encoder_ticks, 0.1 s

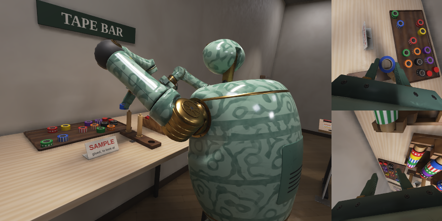R joints 104 27 -58 69 -110 90 80, 699 -92 186, 29 67 -69, -83 -18 -53, 52. L joints 145 28 -113 102 -126 134 93, 523 219 167, 9 50 -86, 98 -18 0, 41. Torso joints 171. Base. Camera -224 604 345, 74 -63 -22, -63 -77 8
3227,2361,1392,2832,795,3075,2958,52,3702,2365,760,3209,620,3573,3111,41,171,0,0,2048

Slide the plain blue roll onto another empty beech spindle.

3228,2360,1391,2831,794,3075,2958,52,3695,2325,815,3256,651,3609,3187,37,171,0,0,2048
